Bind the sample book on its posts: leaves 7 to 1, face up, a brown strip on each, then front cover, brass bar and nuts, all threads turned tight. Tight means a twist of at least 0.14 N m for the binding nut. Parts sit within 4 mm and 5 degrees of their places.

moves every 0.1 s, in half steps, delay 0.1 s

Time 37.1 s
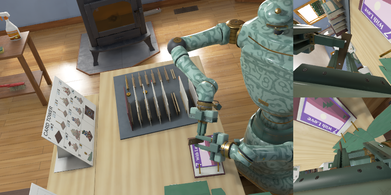C543 R513778470477576439581480444003e498725570 L507775466420520556476575438025e616787457

hold
R502500501500500500519
hold
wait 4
R504496506 L502500501
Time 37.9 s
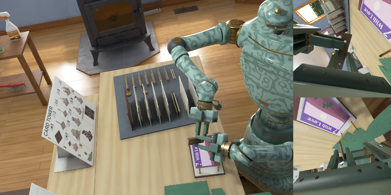C543 R513778470477576439581480444022e498725570 L507775466420521556476575438025e616787457

R507482517
R503472529502500501500
R495472540504496500500 L502502501498500499500
R477482553511488501500 L502506496493502492500
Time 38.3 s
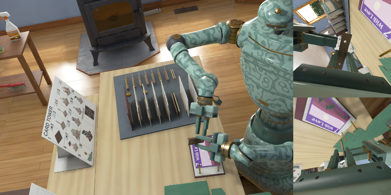C543 R513773475477577440581480445022e497722573 L507775466420521556476575438025e616787457

R452494568519480503500 L505508489486504484500
R435502579523476503500 L509514482479504476500e491464469
R428506584525474504500 L513518475472506468500e485450463
R424506587527472505500 L515520470466506460500
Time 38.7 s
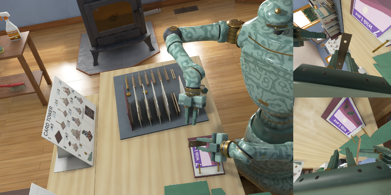C543 R502772490484584448589489456022e494720588 L508777463425539554485569429025e615782452

R424506587528472503500 L515518470466506460500
R423504589528472503500 L517518466466506460500
R422504591528472503500 L517518466465506459500
R423502589529472501506 L517516466465506459500
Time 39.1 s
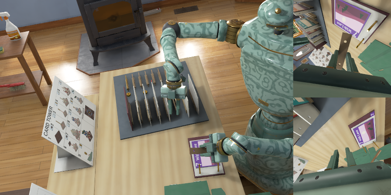C543 R485772509492592463597499475022e494721602 L512781455445571543499551414025e610768445

R423502589529472501500 L517514466465506459500
R421500590529472501500 L520514465466506460500
R421500590530474499500e502494505 L520514465466506460500
R425500585530476499500e502488496 L519514467468506461500
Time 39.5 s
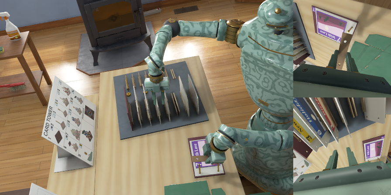C543 R468772529497598481600502496028e494721608 L516784447472593523507526404025e601754444

R431500577527476500500 L516518468469506464500
R446498562521480499500 L514522473474504471500
R462500544513486500500 L511524483482504482500
R478500525509492500500 L507522490489502490500
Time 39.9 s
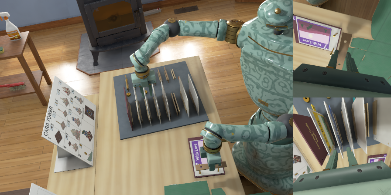C543 R455772544500600497599500513028e494720607 L519788441496600503507503400025e592745450

R493500510 L505518496
L500512500
hold
hold
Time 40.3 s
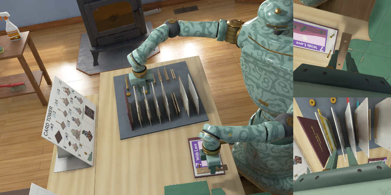C543 R453772546500600500599500515028e494720606 L520791440500600500506500400025e591746451

hold
R500514504501500503500 L500504509500502500500
R497530510 L498508521
R495550518 L494514538
R495564522 L493518548500502500500
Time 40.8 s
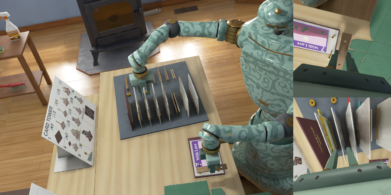C543 R452776547499600500599501515028e494723608 L519792443499600500505500400025e590747452

R497564523 L496516543
R499556520 L497512532
R500538513 L497510519
R500522509500500500472 L500510509
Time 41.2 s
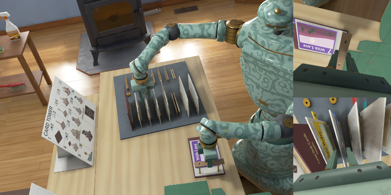C543 R451788551499600500599501515028e494728610 L518795451499600500504500400025e590749453

R501510503 L501514503
L501520498
L501522498500502500500
L502518501
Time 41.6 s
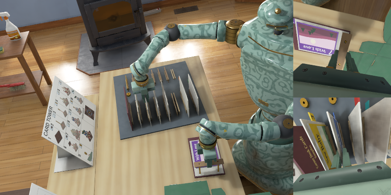C543 R451791552500600500599500515006e494729611 L518798452500600500504500400025e590752454

L502512501
hold
L500504500
hold
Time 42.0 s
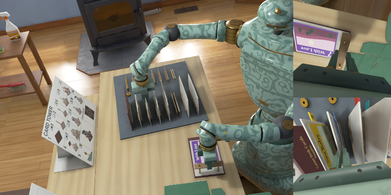C543 R451791552499600500599501515006e494729611 L518800452500600500504500400025e590752454

hold
hold
R502490501 L502510501
R502476501 L502520501
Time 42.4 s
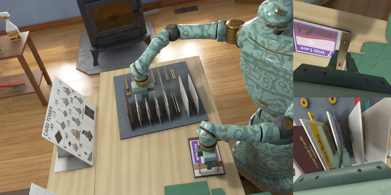C543 R451791552499600500599500515006e494729611 L518801452500600500504500400025e590752454

R502454501 L502532501
R502434501 L500542500
R500416500 L500544500
R501408498e504452488 L503538499
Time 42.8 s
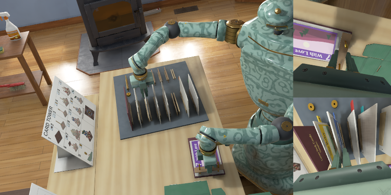C543 R451778552499600500599501515006e494726611 L518808452500600500504500400025e590755455

R505408496 L502524501
R511410492496498500500 L502512501500500500510
R526422480489492499500 L500504500500500500508
R543434468481486497500
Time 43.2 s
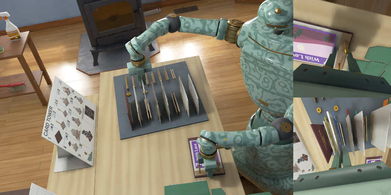C543 R453758550499600498599501517006e495716610 L518813452500600500504500400035e590758457

R561440455472480497500 L502498501
R574446448466476496500 L502492501
R578448448462474494500 L502472501
R581446447461474493500 L500448500
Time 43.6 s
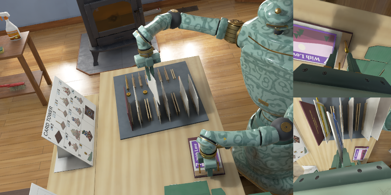C543 R467745540503597477595504532006e497713614 L518811452500600500503500400033e590758456

R582444445461476493500 L502428501
R580444444462476494500e503500511 L502418501499500502500
R579444442463474497500e501500503 L500428504503504508500
R581442438465476498500e499496493 L499446511507508517500
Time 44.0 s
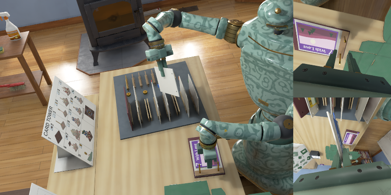C543 R484732528514587452587512547006e498714619 L518795452498600500503500400033e590751453

R581442434467476499500 L498456517510512530500
R582442432467476499500 L498458521513516540500
R579444433470478498500 L499456524515520546500
R572448438473480500500 L498456526515520546500
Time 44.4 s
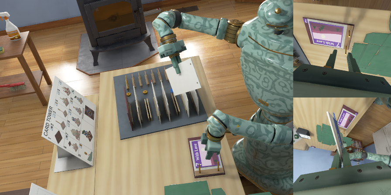C543 R502719514525573436578524558006e497713615 L517784456474596509492507401033e598753446

R557460450479484501500 L498456526515520546500
R538474465487490500500 L499454524515520546500
R521486481493494501500 L499452524515520546500e537550503
R508494493496498500500 L500450527517522547500e531554509
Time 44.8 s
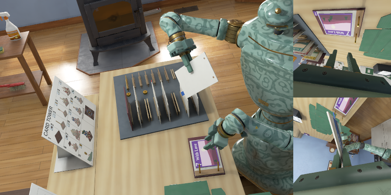C543 R513711505531564430572532562006e496712607 L516774461445580525473512404033e609762442

Re503492504 L500450527517522547500
L501452525515520546500
L504450527515520546500
L506450528514520548503
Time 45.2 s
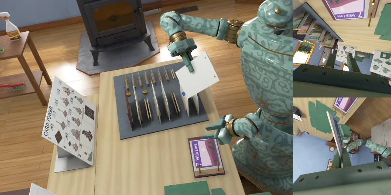C543 R513710504532563429571533562006e496711607 L517762467427553544454509412033e615773445

L504448527516520548500
L504448527517520547500
L507448526517520547500
L510450525515520546500
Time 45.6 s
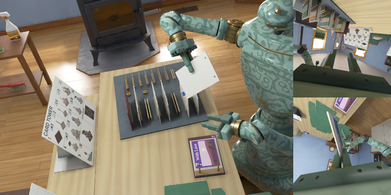C543 R513710504532563429572533562006e496711607 L518748473422515561438498422036e616784453

L511450523515520546500
L511450523515520546500
L512448524515520546500e463516551
L515448523514520548500
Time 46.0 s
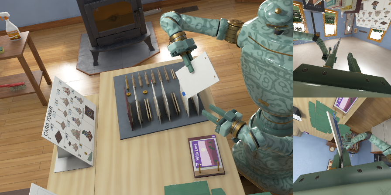C543 R513711504532563429572533562006e496711607 L520738478431486571430485430036e613788460

L516452522513518545500
L513458518512516538500
L509472513509512527500
L507484508505508516500
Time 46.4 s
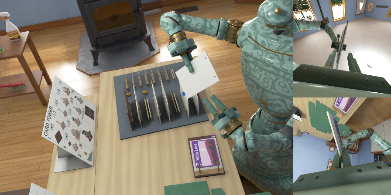C543 R513710504532563429572533562006e496711607 L523728482450459576429469437036e604789470

L504494505504504506500
hold
L502502501500500500500
hold
L499502502
L492500512
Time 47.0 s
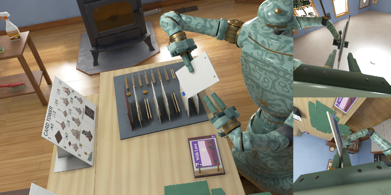C543 R513711504532563429572533562006e496711607 L523726482454456577429467438036e602788472

L485494526497502501500
L476486542
L468480553497500501500
L469478552
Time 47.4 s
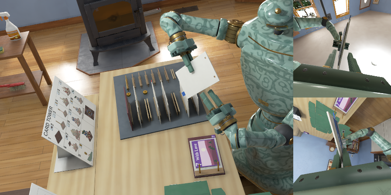C543 R513711504532563429572533562006e496711607 L520725488455456578428466439036e599787474

L477480540
L487488525
L496496512
L500500504
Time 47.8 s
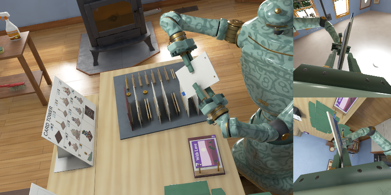C543 R513711504532563429572533562006e496711607 L514720497455457578428465439036e594784478

hold
hold
L500500500500500500464
hold
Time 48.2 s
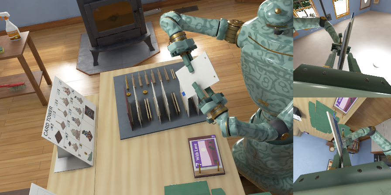C543 R513711504532563429572533562006e496711607 L514720497455457578429465439033e594784478

L502502501
hold
hold
R502500501
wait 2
R502500501500500500518
hold
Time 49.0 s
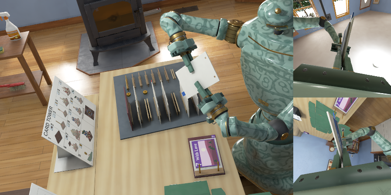C543 R513711504532563429571533562006e496711607 L514720497455457578428466439006e594784478

hold
hold
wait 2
R499498506
R494488517
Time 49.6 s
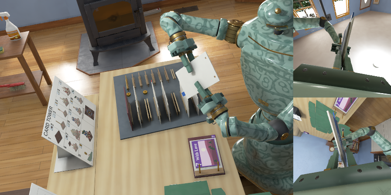C543 R513710504532563429571533562024e496711607 L514720497455457578428465439006e594784478

R487476534
R480466548
R476478560506504501500 L502504501504500497500
R473510567513510500500 L504510497508500493500
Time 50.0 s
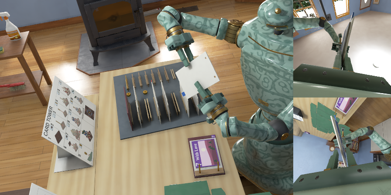C543 R510705511532563429571533562024e497710611 L514720497455457578428465439006e594784478

R469540574520514501500 L505520496515502488500
R465560586526516502500 L504530493524502479500
R462568593529518501500 L505540489532502472500
R463570595530520502500 L506546488534502468500
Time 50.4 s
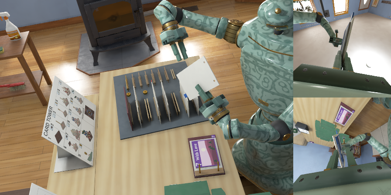C543 R503712527524573436577525558024e500712623 L515724496450453573425481437006e598789481

R463572595530520502500 L507548486535502466500
R463572595530520502500 L507550486538502465500
R463570594530520502500 L506550488538502465500
R463570595530520502500 L506552488536502465500e543530522
